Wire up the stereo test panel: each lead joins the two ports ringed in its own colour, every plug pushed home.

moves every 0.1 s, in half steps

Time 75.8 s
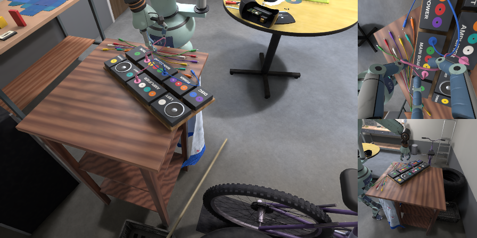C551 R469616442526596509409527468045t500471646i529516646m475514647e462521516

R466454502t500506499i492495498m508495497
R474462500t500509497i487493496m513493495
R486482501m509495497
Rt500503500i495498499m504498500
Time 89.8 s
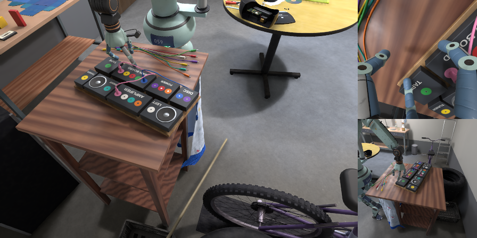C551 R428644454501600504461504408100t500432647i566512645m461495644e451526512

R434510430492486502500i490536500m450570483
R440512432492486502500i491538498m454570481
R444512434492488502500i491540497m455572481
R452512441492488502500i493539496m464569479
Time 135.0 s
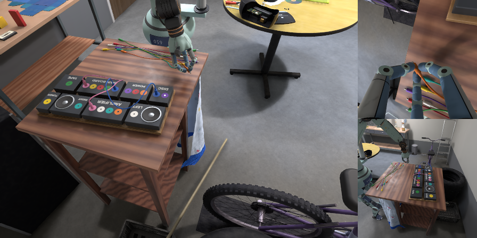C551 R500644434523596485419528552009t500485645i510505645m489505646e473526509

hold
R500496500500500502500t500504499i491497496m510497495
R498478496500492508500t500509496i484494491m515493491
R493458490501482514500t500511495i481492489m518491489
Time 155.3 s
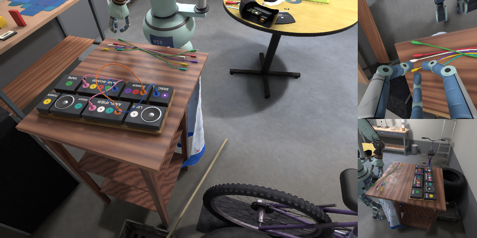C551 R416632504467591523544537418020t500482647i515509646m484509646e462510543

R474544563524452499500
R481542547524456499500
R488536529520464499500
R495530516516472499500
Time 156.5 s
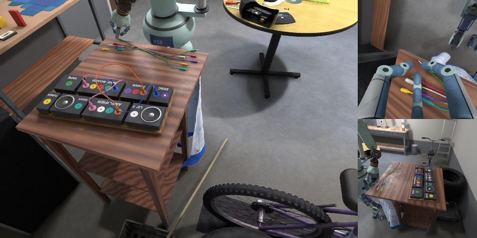C551 R411645516458586527573550453020t500482647i515509646m484509646e457514534

R502518500
R500520500
R500520500
R496512496500494500500
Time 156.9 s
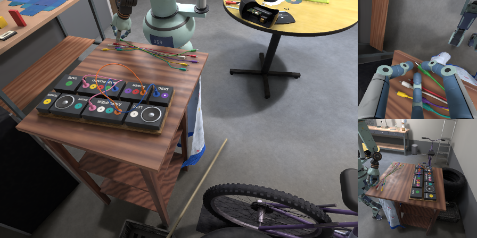C551 R411650516458587527572550453020t500482647i515509646m484509646e455516529

R495504490500490500500
R493500488500490500500
R493500490500490500500
R496496494500492500500
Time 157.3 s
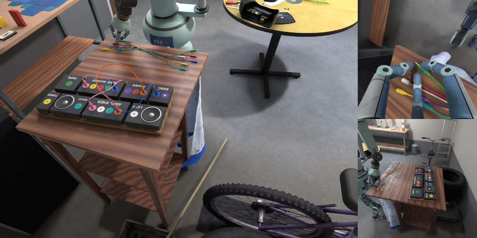C551 R410650513456587524576550458020t500482647i515509646m485509646e455516529

R500490500498496498500
R500480504493498486500
R500470504487498475500
R500478502491498483500
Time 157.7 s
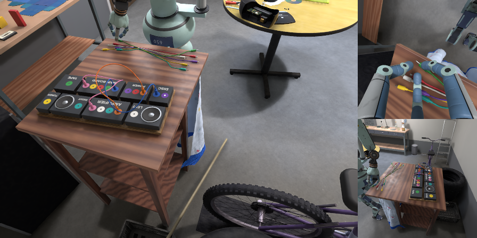C551 R410646514464592518581540458020t500482647i515509646m485509646e457513537

hold
hold
R498500498
hold
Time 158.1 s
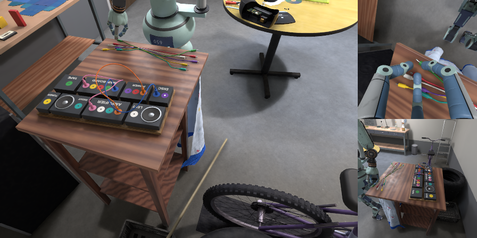C551 R410645513466593517582538458020t500482647i515509646m485509646e457512538

R502500500498500498500
R512508497496506492500
R520514493493510486500
R514516493493510488500
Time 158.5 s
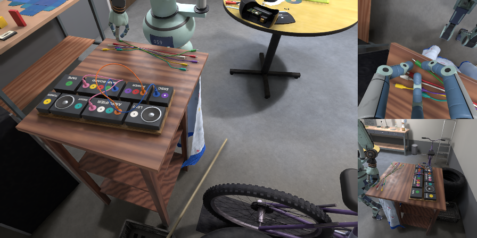C551 R412646513471594516583534455020t500482647i515509646m485509646e457512538

R504514496495508492500
R502518500
R502520502
R498512502500500498500
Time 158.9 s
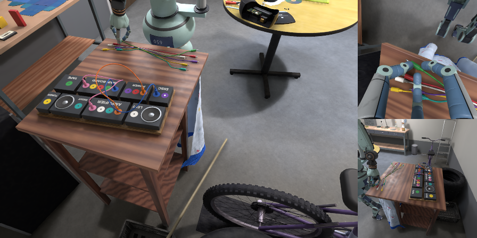C551 R413651512476596514582528450020t500482647i515509646m484509646e454513535

R494504504
R492504505
R492504505
Rt500497501
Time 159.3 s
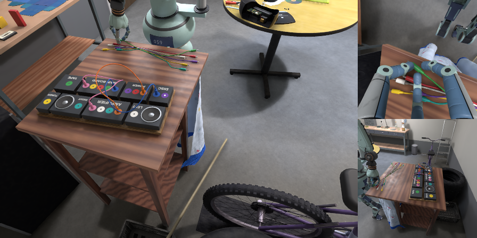C551 R412651513477596514582527450019t500484646i515509646m485509646e454514535

hold
Rt500497501i501500500
Rm499500501
Ri497498501m503498501
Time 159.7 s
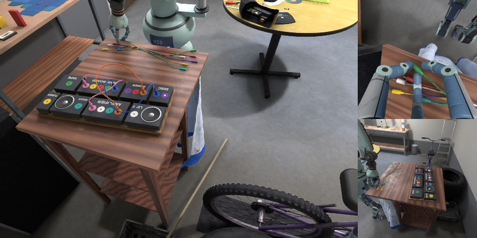C551 R412651513477596514582527450020t500482646i516509646m485509646e454514535

R496502502
R494502504i496498500m504498500
R492504504i495497500m505497500
R494504504t500501500i499500500m501499500
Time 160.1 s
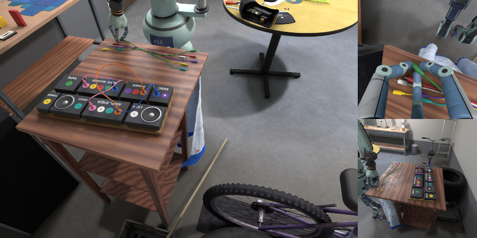C551 R411651514477596514582527450015t500481647i512506647m489506647e453514535

R496502504500500502500t500504498i495498497m504498497
R496500504t500507497i492496495m507496495
R496494502
R498482502t500504499
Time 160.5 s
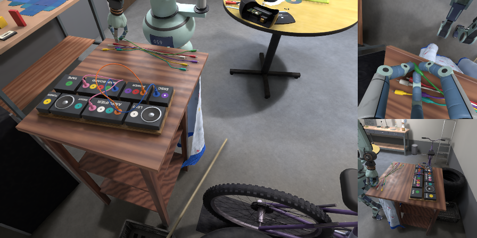C551 R410650514476596514582528450010t500485645i511505646m489505646e454513536

R500468500m508498497
R502460500t500501500i493498497
R502472500
R500490500i492499497
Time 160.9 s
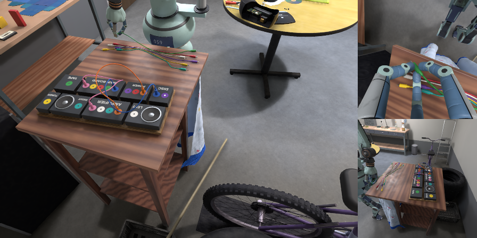C551 R410644514476596514582528450010t500485645i511505646m489505646e458511542

hold
hold
Rm508499496
Rm509499496
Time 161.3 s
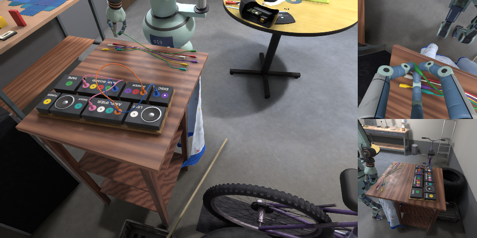C551 R410643514476596514582528450010t500485645i511505646m489505646e458511542

R497490490498500496500t500505497i487496493m513496493
R490470473495500492500t500510495i481493489m519493489
R483454451493502488500i480492488
R478448431493502488500t500507497m519493488
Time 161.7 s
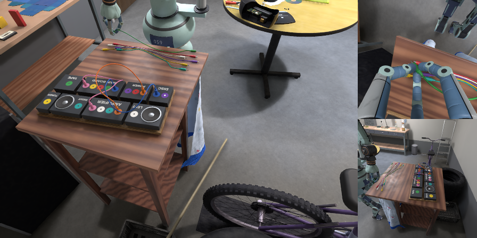C551 R408636506483598510583520448007t500489643i510505646m490505645e459510543

R473448416493502488500i480493488m520493488
R471450412493502490500t500505497
R473450412493500490500i480494488m520494488
R475452416493500490500
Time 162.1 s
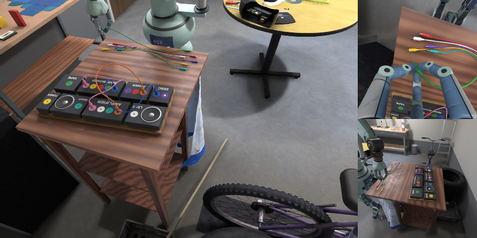C551 R402625487491599505584510447007t500488643i510505646m490505645e455512538

R475454424493502488500t500505498
R478458439491502487500i479494488
R477462447487502483500
R475464444482504475500i479494487m521494488
